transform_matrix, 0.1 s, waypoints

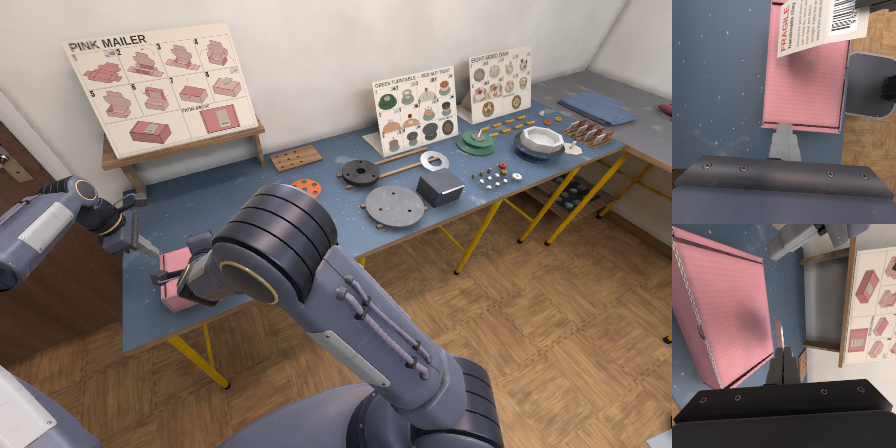R 568 118 176, 87 5 -50, 50 4 87, 0. L 626 269 137, 1 -26 -96, -100 -6 0, 0. Base. Head -20 48. Camera 48 -24 741, 63 -23 -74, -34 -94 0
right matrix: -0.067 0.496 0.865 0.568 0.998 0.042 0.054 0.118 -0.009 0.867 -0.498 0.176; gripper: 0.000
left matrix: 0.063 -0.998 0.013 0.626 -0.963 -0.065 -0.263 0.269 0.263 0.004 -0.965 0.137; gripper: 0.000
base: 0.000 0.000 0.000
head: -0.350 0.838

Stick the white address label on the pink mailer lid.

right matrix: -0.067 0.495 0.866 0.570 0.998 0.037 0.056 0.141 -0.005 0.868 -0.497 0.176
left matrix: 0.064 -0.998 0.013 0.626 -0.963 -0.065 -0.262 0.269 0.262 0.004 -0.965 0.138; gripper: 0.002
head: -0.348 0.838
